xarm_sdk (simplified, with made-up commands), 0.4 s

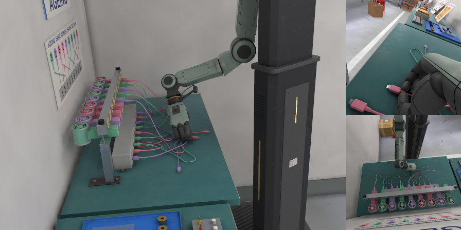R 136 286 -2, -16 -21 -96, -80 60 0, 0, tips 22 45 129, 25 67 131, 8 52 89, -13 48 80. Base. Camera -1086 1090 713, 80 -47 -38, -53 -84 -7
arm.set_servo_cartesian([136.2, 285.8, -1.5, -179.8, -15.4, -127.1])
arm.set_gripper_position(0)
arm.move_thumb(22.2, 44.6, 129.0)
arm.move_index(24.6, 66.7, 131.0)
arm.move_middle(7.7, 52.4, 89.5)
arm.move_ring(-13.3, 48.0, 79.8)
base.move(0.0, 0.0, 0.0)

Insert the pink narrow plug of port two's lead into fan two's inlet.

arm.set_servo_cartesian([136.2, 285.9, 0.3, -179.8, -15.4, -127.1])
arm.move_thumb(23.2, 49.4, 126.5)
arm.move_index(25.8, 61.7, 128.6)
arm.move_middle(7.8, 52.5, 82.4)
arm.move_ring(-13.3, 48.1, 72.8)
base.move(-0.1, 0.0, 0.0)
